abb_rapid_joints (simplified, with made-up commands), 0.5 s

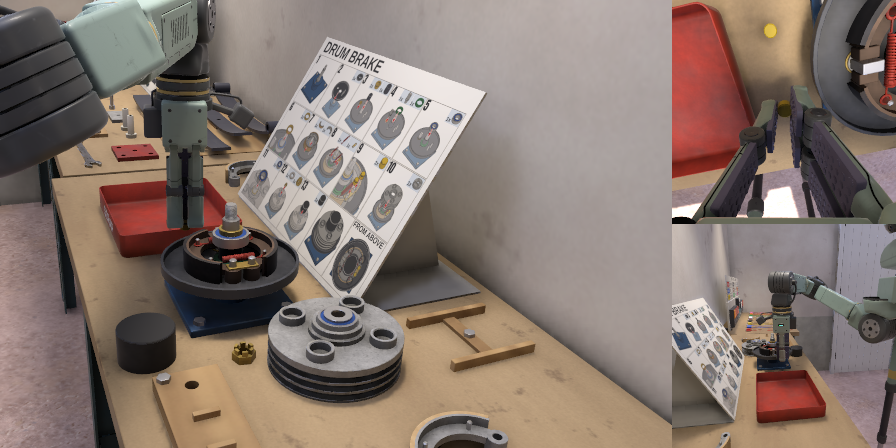R joints 43 110 -74 125 -65 94 75, 558 141 77, 0 -5 -100, 17 -98 5, 11. Torso joints 567. Base. Camera 672 -670 410, 9 92 -39, 100 -7 7
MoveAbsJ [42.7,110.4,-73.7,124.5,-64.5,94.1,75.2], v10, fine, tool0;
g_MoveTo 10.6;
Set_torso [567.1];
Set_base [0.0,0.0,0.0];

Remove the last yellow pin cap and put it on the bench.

MoveAbsJ [42.3,107.5,-80.3,128.3,-71.0,89.0,76.8], v150, fine, tool0;
g_MoveTo 0.0;
Set_base [-0.1,-0.1,0.0];
